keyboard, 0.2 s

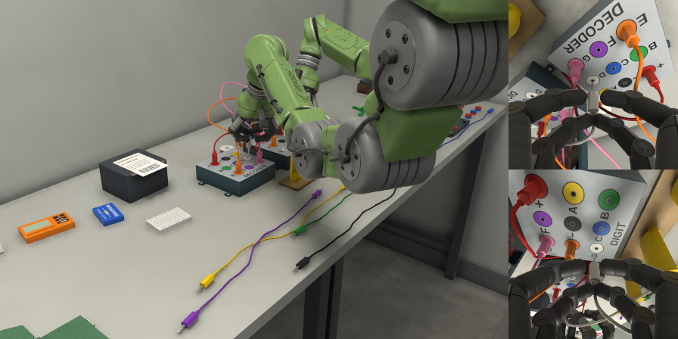R 96 449 1224, -29 88 -38, 86 7 -50, 12, tips 18 -14 131, 18 14 130, -18 8 144, -18 -7 144. L -9 449 1119, -14 90 41, -98 -6 -20, 12, tips 18 14 131, 18 -14 130, -18 -7 144, -18 7 144. Base. Camera 560, 0 43 90, 100 0 0

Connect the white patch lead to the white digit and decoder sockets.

R> a1 r25 s2 k1 e4 l3 L> a1 r31 s2 i3 l1
